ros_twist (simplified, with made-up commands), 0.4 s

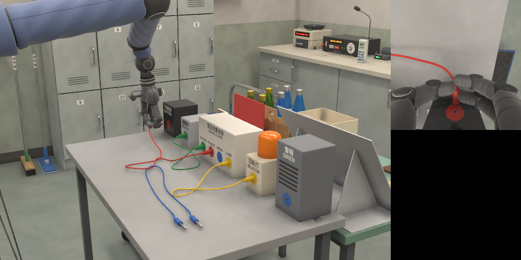R 778 174 47, 10 1 -100, 2 100 1, 0, tips 0 -13 159, 15 5 161, -15 15 160. Camera 86 -1568 620, 43 85 -30, 89 -46 -2

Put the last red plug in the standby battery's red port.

twist: {linear: {x: 0.044, y: 0.002, z: -0.009}, angular: {x: -0.01, y: 0.12, z: -0.24}}
gripper: {position: 0.000}
thumb: {thumb_x: 0.000, thumb_y: 0.000, thumb_z: 0.000}
index: {index_x: 0.000, index_y: 0.000, index_z: 0.000}
middle: {middle_x: 0.000, middle_y: 0.000, middle_z: 0.000}
